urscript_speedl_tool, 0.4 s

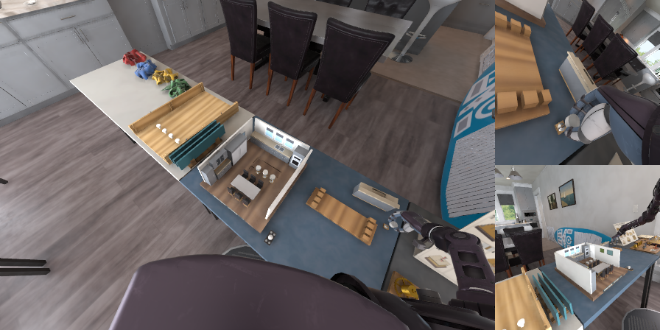R 581 679 149, 0 100 0, 3 0 100, 20, tips 13 22 105, 20 54 106, 5 54 106, -9 34 55, -18 33 50. Base. Head 10 58. Camera 733, 0 85 53, 100 0 0

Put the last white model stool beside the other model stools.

speedl(in_tool([0.004, 0.000, -0.015, 0.00, 0.00, 0.00]), a=5)
rq_move(248)
set_thumb([0.004, 0.036, -0.011])
set_index([0.000, -0.017, -0.004])
set_middle([-0.002, -0.018, -0.006])
set_ring([0.000, 0.000, -0.007])
set_little([0.001, 0.000, -0.004])
set_base([0.000, 0.000, 0.000])
set_head([0.00, 0.00])
